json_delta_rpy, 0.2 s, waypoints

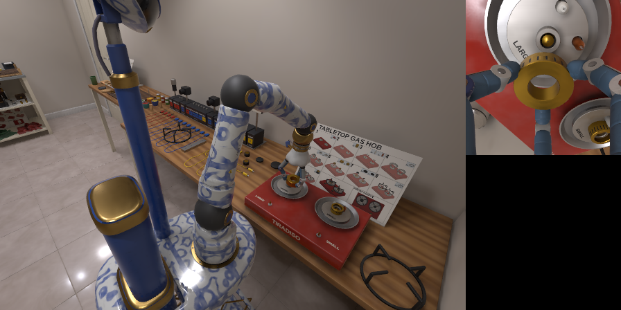R 462 20 140, 1 1 -100, 62 -78 0, 51, tips 0 -33 146, 30 17 147, -29 16 146. Base. Camera -172 -394 731, 50 66 -56, 80 -60 1

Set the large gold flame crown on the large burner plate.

{"arm": {"position": {"x": 7.9, "y": 13.5, "z": -1.2}, "rotation": {"roll": 0.0, "pitch": -0.7, "yaw": 0.0}, "grip": 0.26, "thumb": {"thumb_x": 0.0, "thumb_y": 12.1, "thumb_z": -3.5}, "index": {"index_x": -16.5, "index_y": -8.4, "index_z": -5.2}, "middle": {"middle_x": 16.5, "middle_y": -9.4, "middle_z": -6.0}}, "base": {"forward": 0.0, "left": -0.1, "turn_left": 0.0}}
